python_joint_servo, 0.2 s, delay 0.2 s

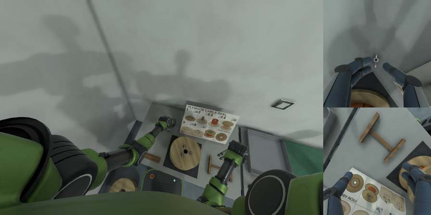R joints 32 -17 113 -18 -60 -152, 352 -422 188, 0 0 -100, -56 83 0, 112, tips 0 -65 145, 12 64 147, -12 64 147. L joints -23 16 52 27 -33 139, 538 -5 44, -1 0 -100, 70 -71 0, 24, tips 0 21 146, 12 -20 147, -12 -20 147. Torso joints 842. Base. Camera 103 9 1033, 55 9 -83, 15 -99 0
right.servo_j([0.550, -0.296, 1.978, -0.310, -1.054, -2.649])
right.gripper.move(0.112)
right.move_thumb(0.000, -0.065, 0.145)
right.move_index(0.012, 0.064, 0.147)
right.move_middle(-0.012, 0.064, 0.147)
left.servo_j([-0.402, 0.280, 0.907, 0.473, -0.581, 2.432])
left.gripper.move(0.024)
left.move_thumb(0.000, 0.021, 0.146)
left.move_index(0.012, -0.020, 0.147)
left.move_middle(-0.012, -0.020, 0.147)
torso.move(0.842)
base.move(0.000, 0.000, 0.000)

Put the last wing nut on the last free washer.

right.move_thumb(0.000, -0.065, 0.146)
left.servo_j([-0.404, 0.293, 0.867, 0.483, -0.553, 2.425])
left.gripper.move(0.023)
